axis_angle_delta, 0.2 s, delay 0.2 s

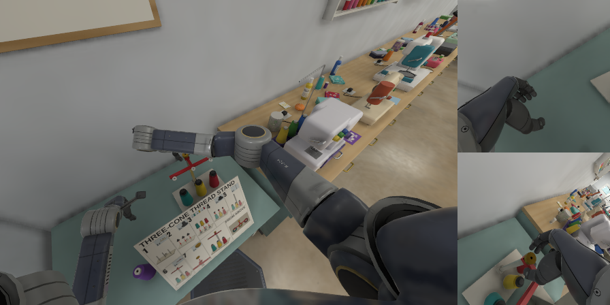R 542 109 297, 0 0 -100, 76 -65 0, 40, tips 15 20 124, 24 75 126, 6 74 126, -10 41 64, -21 39 58. L 369 351 187, 0 0 -100, -82 -57 0, 50, tips 15 -15 124, 21 -79 126, 4 -79 125, -12 -80 122, -27 -82 109. Base. Camera 108 -11 822, 61 -10 -78, -16 -99 0

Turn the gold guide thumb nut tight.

right position: 0.0 0.0 0.0; rotation: -0.01 0.01 1.00 14.1; gripper: 4.0; thumb: 0.0 0.0 0.0; index: 0.0 0.0 0.0; middle: 0.0 0.0 0.0; ring: 0.0 -0.1 0.1; little: 0.0 0.0 0.2
left gripper: 5.0; thumb: 0.0 0.0 0.0; index: 0.0 0.0 0.0; middle: 0.0 0.0 0.0; ring: 0.0 0.0 0.0
